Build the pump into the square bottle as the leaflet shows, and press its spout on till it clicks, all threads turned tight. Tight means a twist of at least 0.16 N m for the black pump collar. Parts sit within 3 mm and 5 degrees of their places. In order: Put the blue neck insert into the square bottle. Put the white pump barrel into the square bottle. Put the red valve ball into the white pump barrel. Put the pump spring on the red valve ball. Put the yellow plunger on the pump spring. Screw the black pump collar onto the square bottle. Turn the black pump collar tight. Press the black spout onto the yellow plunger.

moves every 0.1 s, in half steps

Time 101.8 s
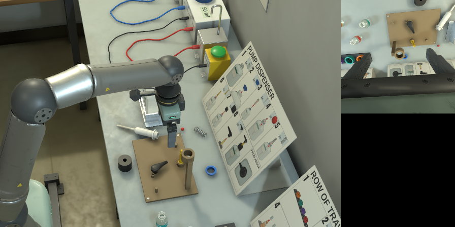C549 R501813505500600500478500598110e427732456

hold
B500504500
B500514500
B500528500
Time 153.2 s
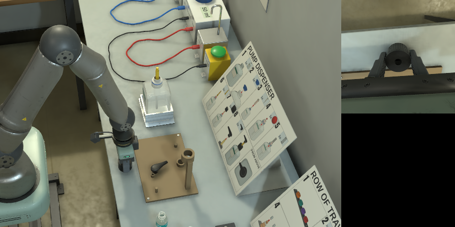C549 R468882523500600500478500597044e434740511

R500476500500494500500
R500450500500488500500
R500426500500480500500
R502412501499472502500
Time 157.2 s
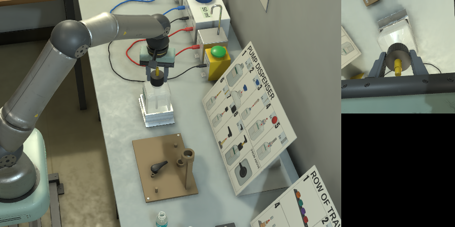C549 R493844585500600501400500507044e438747524

hold
hold
R500504500500542500500
R500506500500584500500
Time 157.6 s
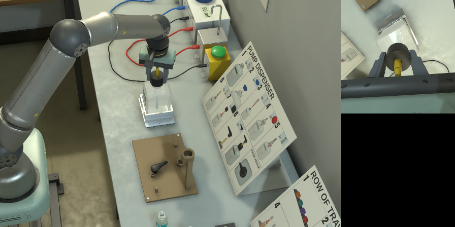C549 R493845585500600501404500529044e437747525

R500506500500596500500
R501504498500596500500
R501504498500596500500
R500504500499596502500
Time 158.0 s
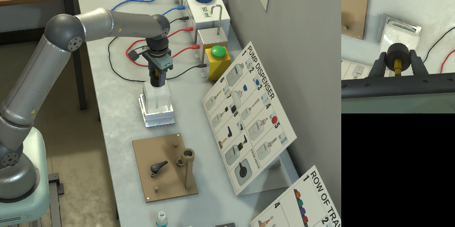C549 R493845585500600501448500586044e433746529

R502504501499598502500
R500504500500598500500
R501504498500596500500
R501504498502596501500
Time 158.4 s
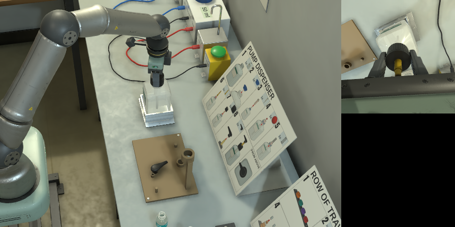C549 R493845585500600501520499598044e430746533

R500504500500598500500
R500504500499598502500
R502504501499598502500
R501504498500596500500
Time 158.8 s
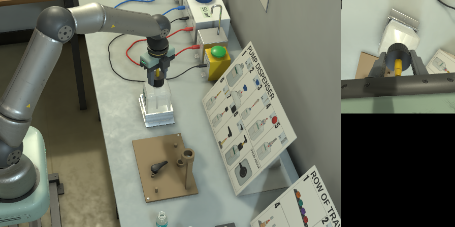C549 R493845585500600500581500559044e427747537

R500504500500596500500
R500504500500598500500
R500504500500598500500
R500504500502590501514
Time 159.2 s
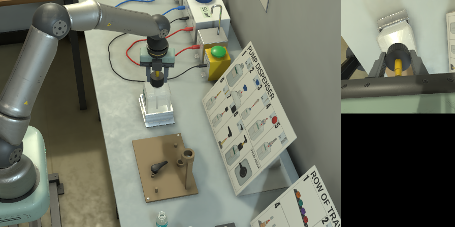C549 R493845585500600500599500489044e423748542

R500504500502556501500
hold
hold
hold
hold
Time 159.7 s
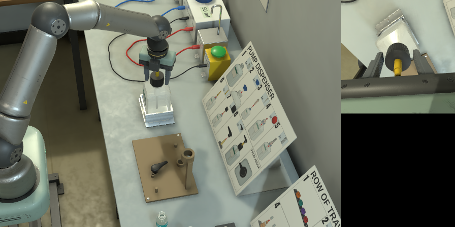C549 R493845585500600501596500474058e422748543

R500500500500458500500
R500500500498414499500
R503500499500402500500
R500500500500400500500
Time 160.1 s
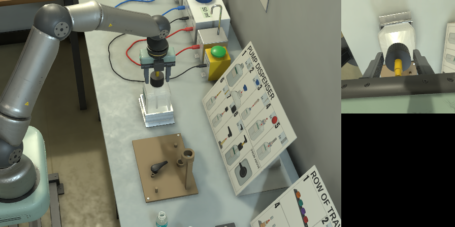C549 R493846585500600500597500525058e425747540

R500500500501400498500
R500498500501400498500
R500498500500400500500
R500500500500400500500
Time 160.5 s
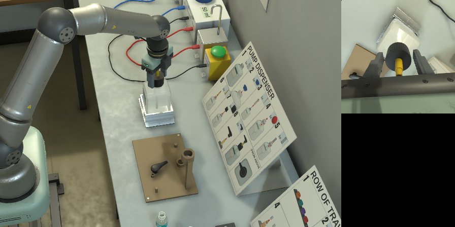C549 R493845584500600501560499580058e428746535

R500502500500400500500
R500500500500402500500
R500500500500402500500
R500500500500400500500
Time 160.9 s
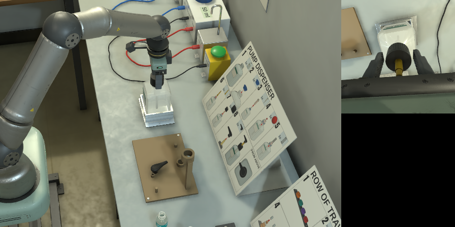C549 R493845585500600501477499597058e432746531

R500500500500400500500
R500500500500400500500
R500500500501400498500
R500502500501400498500
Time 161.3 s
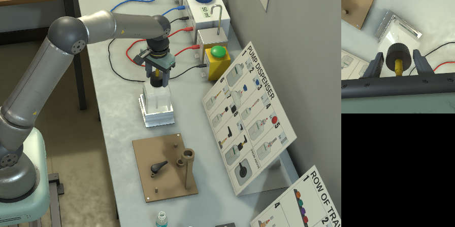C549 R493845585500600501415499553058e436747526

R500500500500402500500
R501500498500402500500
R501500498501400498500
R500500500501400498500
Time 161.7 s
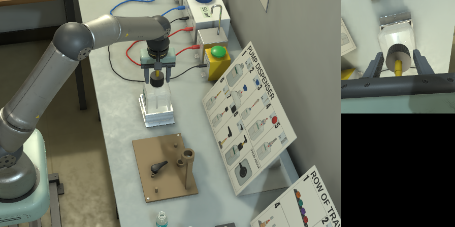C549 R493845584500600501402500479058e440748522

R500500500498402499500
R500500500498402499500
R500500500500400500500
R500500500500406500500
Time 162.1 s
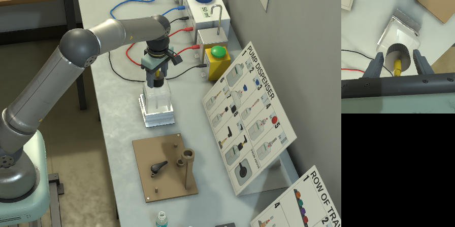C549 R493845584500600500437500423058e444750518

R500500500500442500500
hold
hold
R500502500500500500460
